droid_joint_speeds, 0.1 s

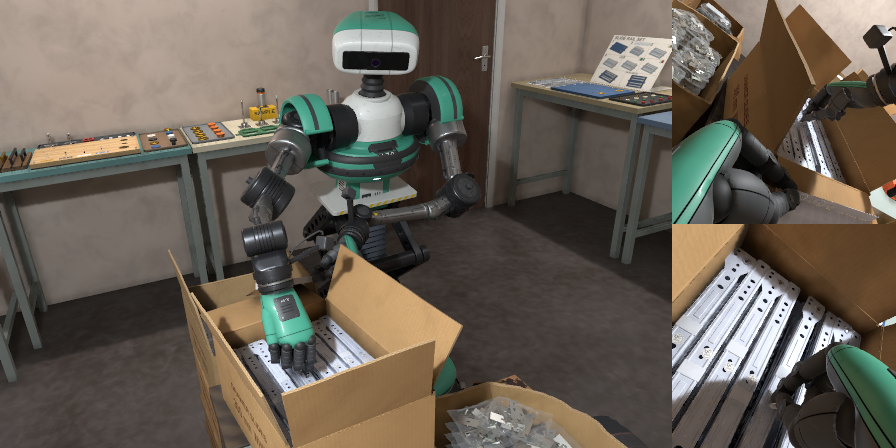R joints 78 40 -30 37 50 -78 -15, 650 -489 893, -23 2 -97, 97 -1 -23, 0, tips 19 59 115, 21 65 127, 7 43 73, -9 40 66, -21 39 60. L joints 57 -11 -82 81 -18 -47 154, 447 -360 923, 15 -97 -21, -98 -18 11, 0, tips 15 -43 124, 17 -52 126, 7 -45 63, -10 -43 56, -22 -42 51. Torso joints 212. Base. Camera 1391 -742 1483, -83 38 -40, 44 90 -5

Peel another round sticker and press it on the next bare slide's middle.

[-0.72, 0.34, 0.30, 0.94, 0.21, 0.44, 0.25, 1.00, 0.000, 0.000, 0.000, 0.000, 0.000, 0.000, 0.000, 0.000, 0.000, 0.000, 0.000, 0.000, 0.000, 0.000, 0.000, 0.00, 0.00, 0.00, 0.00, 0.00, 0.00, 0.00, 1.00, 0.000, 0.000, 0.000, 0.000, 0.000, 0.000, 0.000, 0.000, 0.000, 0.000, 0.000, 0.000, 0.000, 0.000, 0.000, 0.000, 0.000, 0.000, 0.00]
